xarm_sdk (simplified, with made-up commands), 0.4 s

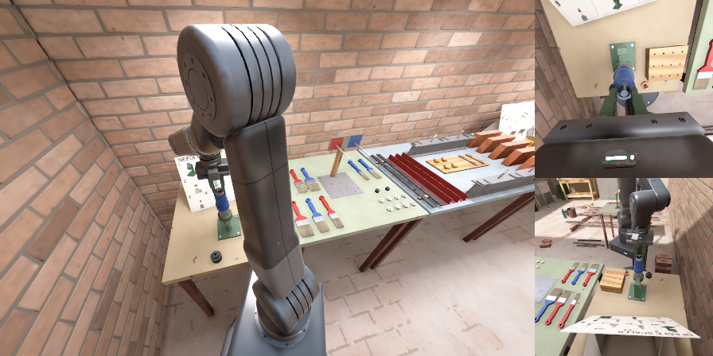R 357 292 288, -1 0 -100, 42 -91 0, 25. Base. Camera -87 17 768, 74 14 -66, 19 -98 0
arm.set_servo_cartesian([357.3, 292.0, 288.0, 180.0, 0.5, 24.8])
arm.set_gripper_position(192)
base.move(0.0, 0.0, 0.0)

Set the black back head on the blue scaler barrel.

arm.set_servo_cartesian([337.4, 293.1, 312.8, 179.9, 0.6, 24.8])
arm.set_gripper_position(511)
base.move(0.1, 0.0, 0.0)
